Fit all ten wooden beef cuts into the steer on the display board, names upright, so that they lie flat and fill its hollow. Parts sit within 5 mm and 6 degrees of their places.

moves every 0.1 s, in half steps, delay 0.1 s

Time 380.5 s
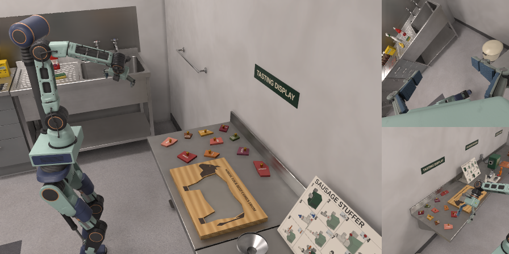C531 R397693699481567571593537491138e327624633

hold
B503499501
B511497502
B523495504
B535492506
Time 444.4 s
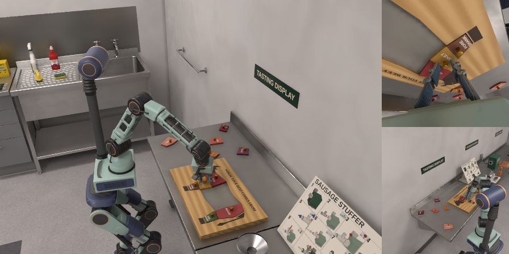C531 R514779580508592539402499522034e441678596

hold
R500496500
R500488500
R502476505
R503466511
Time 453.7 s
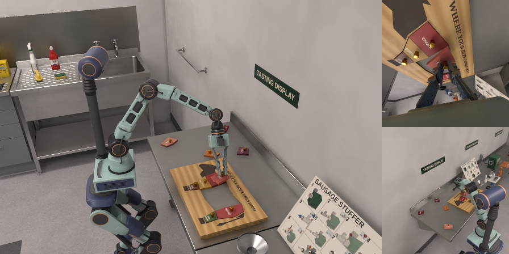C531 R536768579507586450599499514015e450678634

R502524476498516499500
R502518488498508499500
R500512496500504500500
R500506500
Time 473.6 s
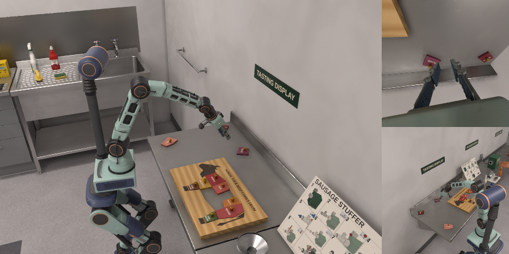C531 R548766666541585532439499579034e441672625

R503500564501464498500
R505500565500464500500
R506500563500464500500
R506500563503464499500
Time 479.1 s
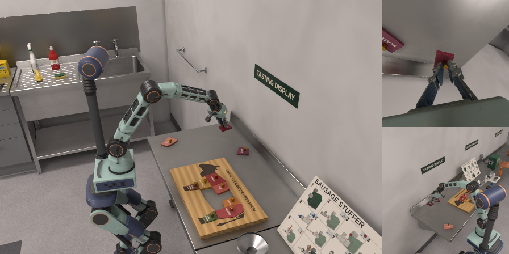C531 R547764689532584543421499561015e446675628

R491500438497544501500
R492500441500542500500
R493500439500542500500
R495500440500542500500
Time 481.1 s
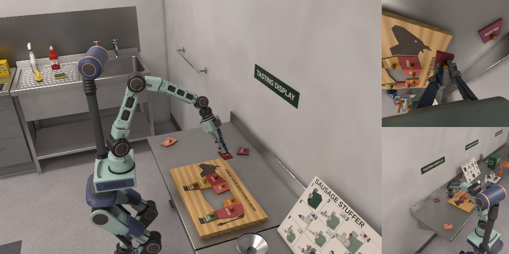C531 R542764621540584464567499574015e434670641

R499500440497542501500
R500500438498542499500
R499500437500542500500
R499500436500544500500
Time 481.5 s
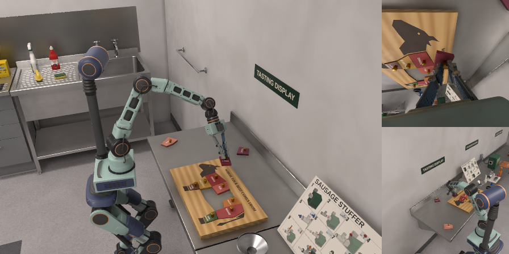C531 R542764609528584454586500552015e440674643

R500500438498544499500
R500502438498542499500
R500500438500542500500
R500500434500542500500
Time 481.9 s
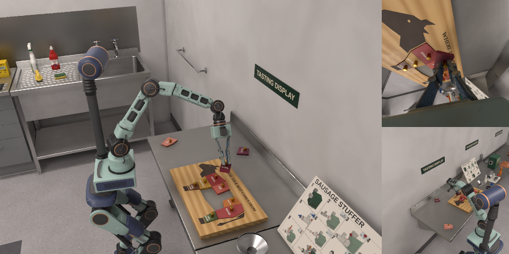C531 R542764595511584447598500521015e450680644

R499500436498542499500
R499500436498542499500
R499502436498542499500
R500508434500542500500
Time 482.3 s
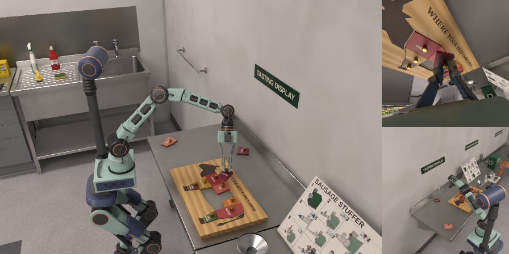C531 R542764581493584446599500487015e463689640

R502518435500540500500
R501528436500538500500
R501534445498534499500
R499532456498528499500
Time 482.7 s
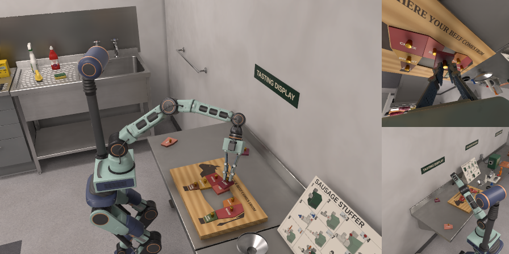C531 R542767567477584451590500457015e475702630

R500524472500518500500
R500520484500510500500
R499512493
R500506500
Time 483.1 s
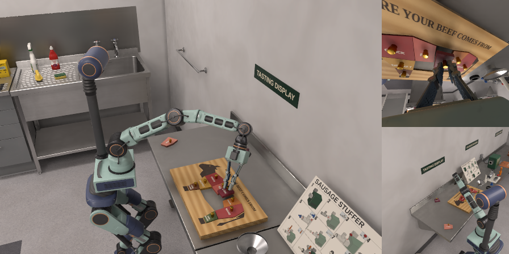C531 R542774559469584455582500443015e481712622

R500502500500500500500
hold
hold
hold
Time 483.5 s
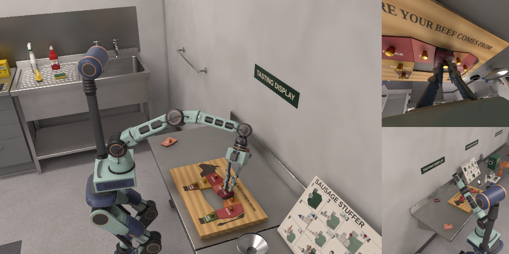C531 R542774559469584455582500443015e481712622

hold
R500504500
R500506500
R502510501
R500510500
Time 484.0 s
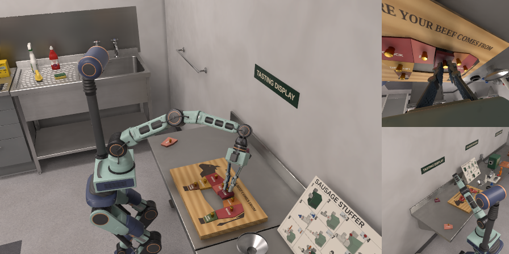C531 R542776559469584455582499443015e481712622

R500512500
R500514500
R503514499
R504508500
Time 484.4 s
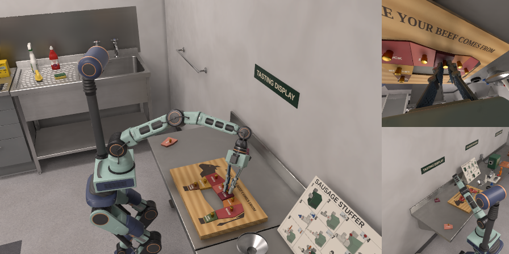C531 R542779559469584455582500443015e482713622

R503504499
R500502500
hold
hold
R500500500502500501519
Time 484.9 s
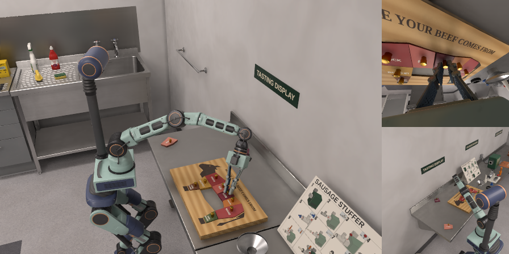C531 R542779559469584455582500443015e482714622

hold
hold
hold
hold
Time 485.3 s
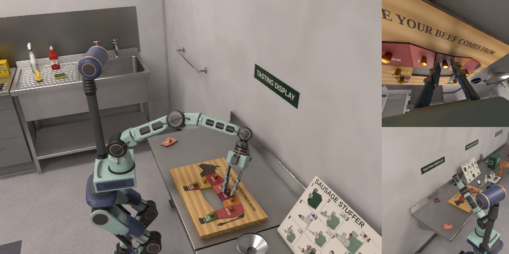C531 R542779559469584455582500443034e482714622

hold
R500496500
R500488500
R501478503
R502466508500496500500
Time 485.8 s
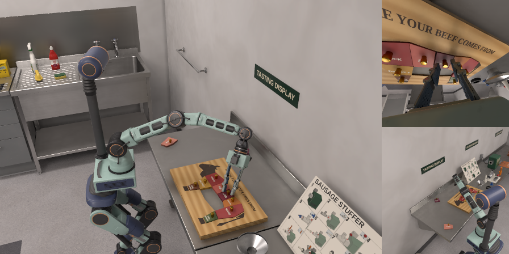C531 R543777559469584455582500443034e482714622

R505458519500490500500
R508456534500484500500
R514464549500476500500
R517474560498470499500
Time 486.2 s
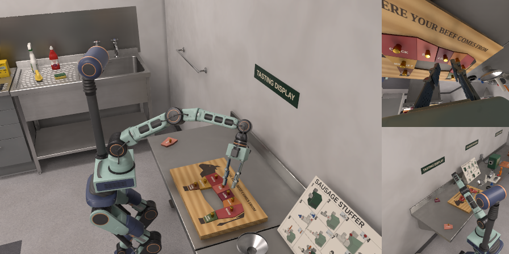C531 R544769565474584453587500451034e478707627

R519486568500466500500
R522494572500464500500
R522498572500464500500
R520498571500464500500
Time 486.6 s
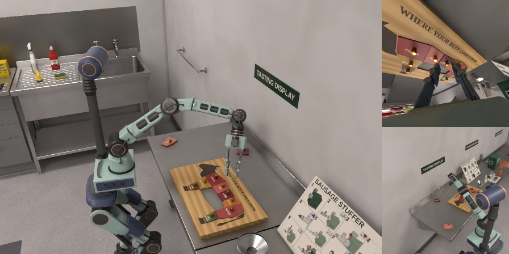C531 R549766580487584447597500476034e471698638

R520500571501462498500
R520502571503462499500
R520500571500464500500
R521500569500464500500
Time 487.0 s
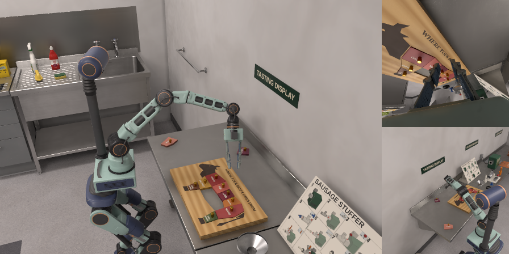C531 R553766595503584446600500504034e464692646

R522500572500464500500
R521498569500464500500
R520500566500464500500
R519500568502464501500
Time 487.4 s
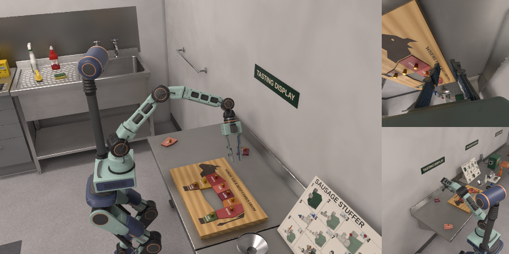C531 R558766611517584449595500532034e459688650

R522498567503464499500
R524500568501464498500
R522500567500464500500
R521500569500464500500
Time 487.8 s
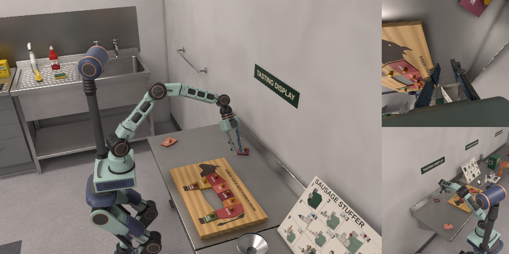C531 R562766626531584456582500557034e455686652

R520502566500464500500
R520504566502464501500
R522512567502462501500
R523522566501464498500
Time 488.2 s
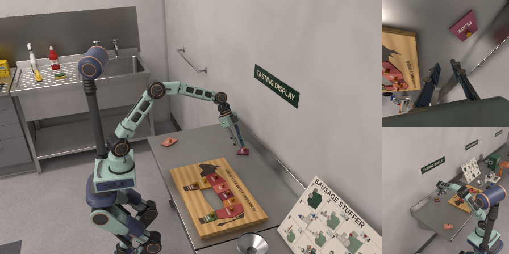C531 R566766640540585464566500575034e454685652

R522530563501466498500
R520532562502466501500
R517526548502472501500
R512522536500480500500
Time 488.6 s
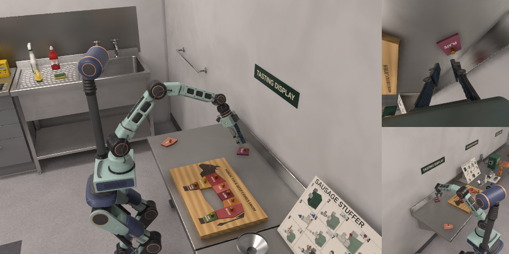C531 R571773655548585478542500591034e456687652

R508516523501488498500
R505508512501494498500
R502504501
R500502500
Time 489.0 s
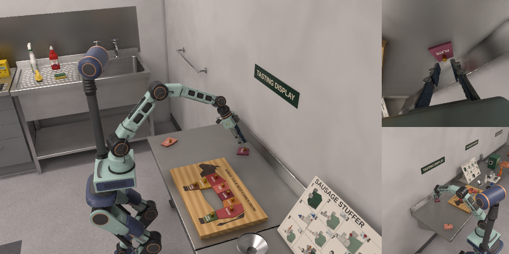C531 R573776659550584482534500594034e457687652

hold
hold
R504508497
R509518496
R511526497
